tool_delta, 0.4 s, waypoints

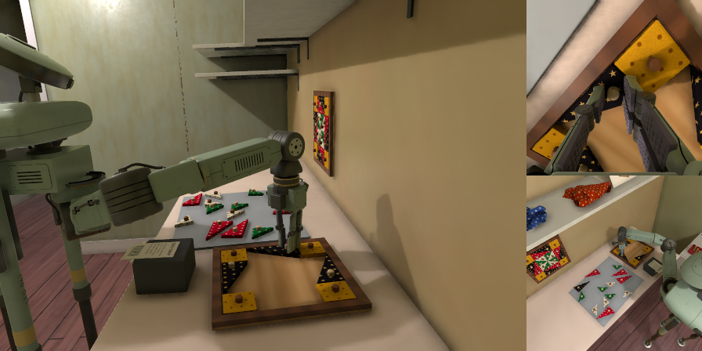R 47 386 816, 0 100 0, 78 0 -63, 23. Base. Camera 426, -1 25 97, 100 4 0

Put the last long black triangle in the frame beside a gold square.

R518483466500500516509 B500500500
